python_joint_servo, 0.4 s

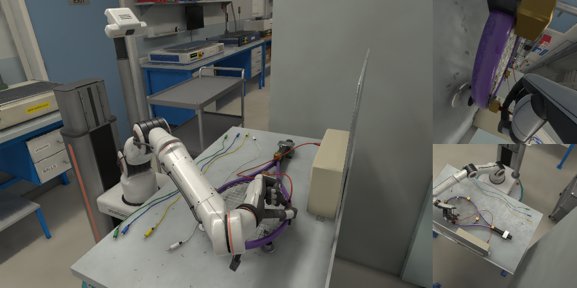R joints 30 47 61 18 138 116, 730 -75 88, 67 69 -29, -71 70 3, 0, tips 22 54 155, 26 78 158, 9 64 89, -14 61 79, -31 60 72. Torso joints 289. Base. Camera 870 -755 619, -43 79 -44, 89 46 -5
arm.servo_j([0.517, 0.823, 1.058, 0.310, 2.407, 2.020])
arm.gripper.move(0.000)
arm.move_thumb(0.022, 0.054, 0.155)
arm.move_index(0.026, 0.078, 0.158)
arm.move_middle(0.009, 0.064, 0.089)
arm.move_ring(-0.014, 0.061, 0.079)
arm.move_little(-0.031, 0.060, 0.072)
torso.move(0.289)
base.move(0.000, 0.000, 0.000)

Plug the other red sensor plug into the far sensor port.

arm.servo_j([0.516, 0.831, 1.065, 0.312, 2.396, 2.014])
arm.move_thumb(0.027, 0.071, 0.146)
arm.move_index(0.030, 0.059, 0.146)
arm.move_little(-0.030, 0.059, 0.072)
torso.move(0.288)
